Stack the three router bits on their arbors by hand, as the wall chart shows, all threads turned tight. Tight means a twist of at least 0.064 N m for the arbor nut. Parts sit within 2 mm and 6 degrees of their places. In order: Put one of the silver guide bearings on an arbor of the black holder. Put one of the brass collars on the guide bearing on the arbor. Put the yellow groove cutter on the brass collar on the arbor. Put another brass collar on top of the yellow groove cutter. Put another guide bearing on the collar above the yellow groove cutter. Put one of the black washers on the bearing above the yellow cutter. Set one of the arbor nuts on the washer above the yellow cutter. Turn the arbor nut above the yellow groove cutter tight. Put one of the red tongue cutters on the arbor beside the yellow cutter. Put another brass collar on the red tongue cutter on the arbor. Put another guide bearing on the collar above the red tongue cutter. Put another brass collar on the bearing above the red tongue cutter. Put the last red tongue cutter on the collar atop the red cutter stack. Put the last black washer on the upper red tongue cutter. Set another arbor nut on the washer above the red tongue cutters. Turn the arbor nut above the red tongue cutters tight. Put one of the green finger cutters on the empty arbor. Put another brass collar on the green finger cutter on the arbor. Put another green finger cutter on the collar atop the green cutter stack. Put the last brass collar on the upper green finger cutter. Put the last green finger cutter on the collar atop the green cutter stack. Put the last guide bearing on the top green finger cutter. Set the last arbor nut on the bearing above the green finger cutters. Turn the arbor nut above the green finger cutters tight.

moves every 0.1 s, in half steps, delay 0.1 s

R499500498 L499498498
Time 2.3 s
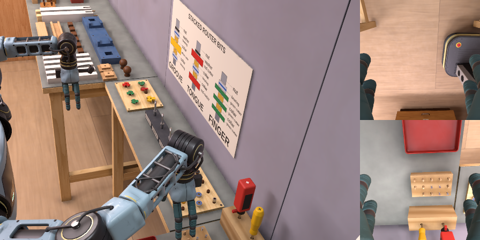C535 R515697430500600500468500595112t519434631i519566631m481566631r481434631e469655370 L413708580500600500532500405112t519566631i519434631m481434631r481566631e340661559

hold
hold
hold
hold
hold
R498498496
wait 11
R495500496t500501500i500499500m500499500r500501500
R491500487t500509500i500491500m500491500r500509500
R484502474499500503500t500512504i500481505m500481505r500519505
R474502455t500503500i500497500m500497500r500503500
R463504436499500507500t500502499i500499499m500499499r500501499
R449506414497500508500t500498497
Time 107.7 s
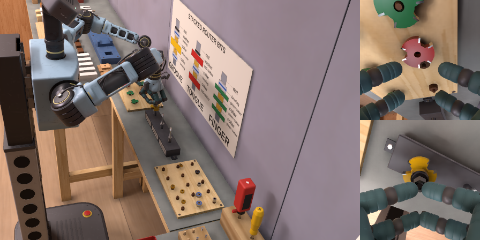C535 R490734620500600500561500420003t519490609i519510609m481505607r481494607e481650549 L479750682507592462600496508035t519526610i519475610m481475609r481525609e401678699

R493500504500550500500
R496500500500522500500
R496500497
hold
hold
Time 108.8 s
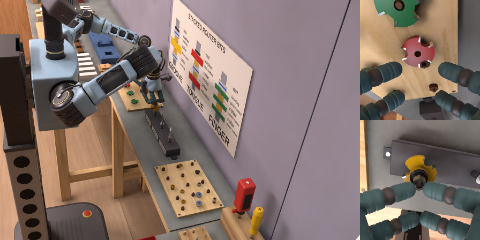C535 R490734620500600500562500421010t519487609i519513610m481509608r481490608e481651549 L479750681507592462600496508035t519526610i519475610m481475609r481525609e401678699

R518500486500364500500t500499500m500505501r500496501e523526479
R520498487500354500500m500504501r500497501e521528485
R521498493500352500500e520534487
R521498498500350500500e518536495
R522500504500352500500e513536500
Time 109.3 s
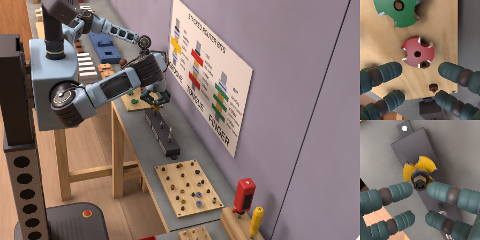C535 R495734618500600500599500514013t519485609i519515610m481514609r481486609e486657545 L479750681507592462600496508035t519526610i519475610m481475609r481525609e401678699

R520500508500352500500r500499500e510534506
R517500511500352500500e507534510
R513498516500350500500e503532514
R507498519500350500500e500530518
R502500521500350500500e498530521
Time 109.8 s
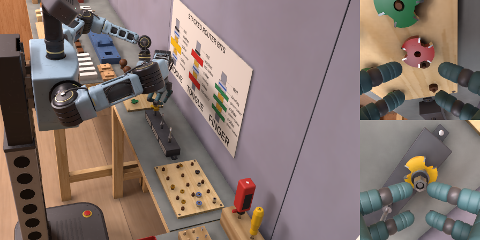C535 R498734621500600500532500595013t519485609i519515610m481514609r481486609e487664547 L479750681507592462600496508035t519526610i519475610m481475609r481525609e401678699

R498500521500352500500e496528522
R494500519502352499500e497524520
R489500517500350500500e495522516
R485498514502350499500e497518515
R480498513500350500500e495514512
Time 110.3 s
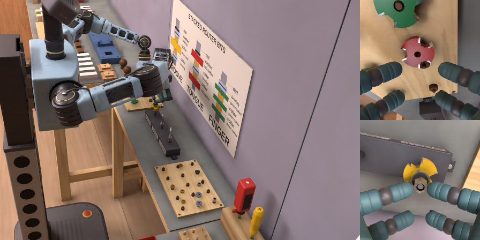C535 R497734626500600500429500571013t519485609i519515610m481514609r481486609e487668550 L479750681507592462600496508035t519526610i519475610m481475609r481525609e401678699

R478498509500352500500e496512513
R475500504500352500500e498510505
R475500499500352500500e501510497
R476500492500350500500e504510491
R478498489500356500500e505506488
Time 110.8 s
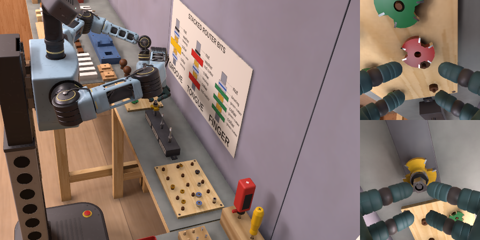C535 R492735627500600500405500469013t519485609i519515610m481514609r481486609e487670551 L479750682507592462600496508035t519526610i519475610m481475609r481525609e401678699

R482498487500376500500
R486498487500406500500
R493498490500444500500
R496500493500474500500
R498500496
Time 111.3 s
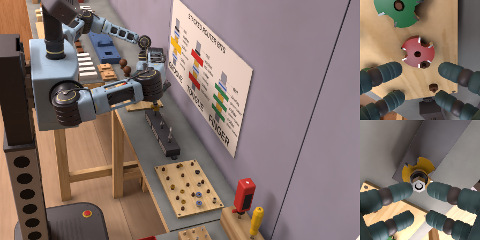C535 R490734625500600500443500418013t519485609i519515610m481514609r481486609e488671549 L479750681507592462600496508035t519526610i519475610m481475609r481525609e401678699

hold
hold
Rt500505499i500494499m500495500r500505500
R497498499502502499500t500505499
R499498498502506499500t500505500
R500498500500512500500t500505500i500495500m500495500r500505500
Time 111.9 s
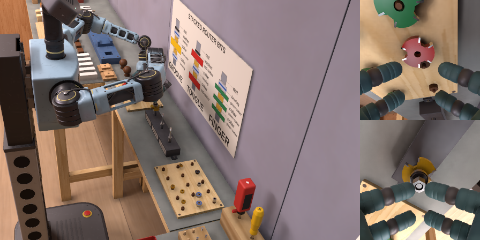C535 R490734625500600500443500418004t519490609i519510609m481510609r481489609e488671549 L479750681507592462600496508035t519526610i519475610m481475609r481525609e401678699

R500500500500526500500t500499500i500495500m500495500r500505500
R503500501500544500500i500500499
R507502505500572500500t500502498i500498498m500499499r500500499e493496508
R513500507500598500500t500505497i500496497m500497497r500503497e491494514
R517500507500620500500t500507497i500493496m500494495r500506495e491494514
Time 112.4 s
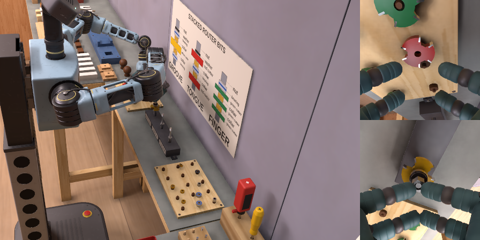C535 R491734626500600500420500440004t519489609i519509609m481507609r481493609e487671551 L479750681507592462600496508035t519526610i519475610m481475609r481525609e401678699

R520500503502630499500t500507496i500492494m500494495r500507495e494494510
R520500499502636499500e496496506
R520500494502638499500i500491494r500505496e498494501
R520500490500638500500e499496498
R518500486500638500500e500492496
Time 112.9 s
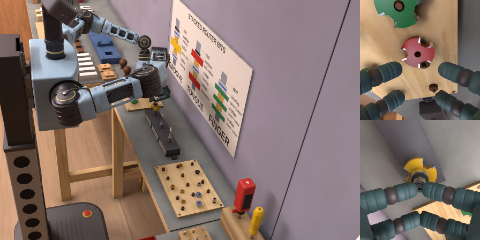C535 R495734627500600500405500532003t519490609i519509609m481505608r481494608e486669551 L479750682507592462600496508035t519526610i519475610m481475609r481525609e401678699

R515500481500638500500e503490492
R511500478502638499500e504486487
R508500476500638500500e503484485
R505500475500638500500e503484485
R500500473500638500500e503482485
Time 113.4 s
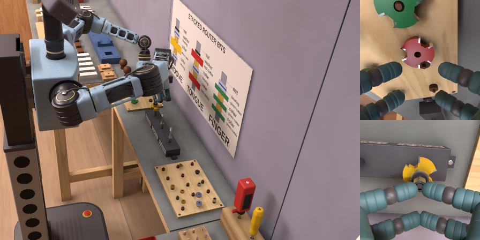C535 R498734624500600500478500598003t519490609i519510609m481505608r481494608e487666548 L479750682507592462600496508035t519526610i519475610m481475609r481525609e401678699

R493500474500638500500e502480486
R490500476500638500500e500478487
R486500478500636500500e497476490
R483500480500636500500e496476493
R480500483500638500500e492472497
